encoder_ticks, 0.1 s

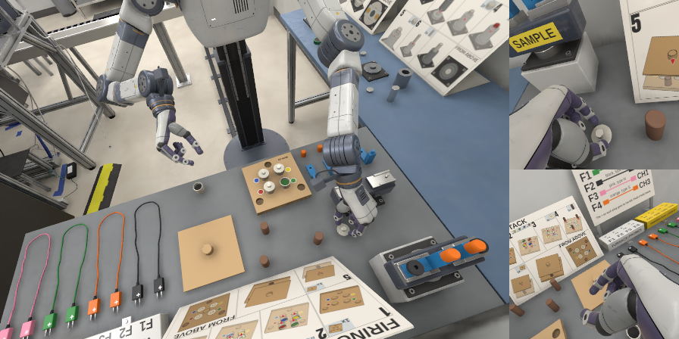R joints 9 47 -19 133 11 -66 111, 536 -224 196, 57 57 -59, 71 -71 0, 12, tips 15 28 125, 15 66 126, 7 43 74, -10 41 66, -21 39 60. L joints 66 7 -70 36 35 -49 70, 790 107 29, 11 -23 -97, -91 -42 0, 14, tips 15 -27 125, 15 -67 126, 6 -44 74, -10 -41 66, -21 -39 60. Torso joints 763. Base. Camera 939 -105 665, -54 4 -84, 27 95 -13
2149,2587,1834,3561,2176,1293,3306,12,15,28,125,15,66,126,7,43,74,-10,41,66,-21,39,60,2795,2132,1247,2463,2450,1491,2843,14,15,-27,125,15,-67,126,6,-44,74,-10,-41,66,-21,-39,60,763,0,0,2048

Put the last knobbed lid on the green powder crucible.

2148,2588,1834,3561,2176,1294,3306,12,15,28,125,15,66,126,7,43,74,-10,41,66,-21,39,60,2792,2127,1246,2455,2446,1499,2844,13,15,-26,125,15,-68,125,6,-44,74,-10,-41,65,-21,-39,60,763,0,0,2048
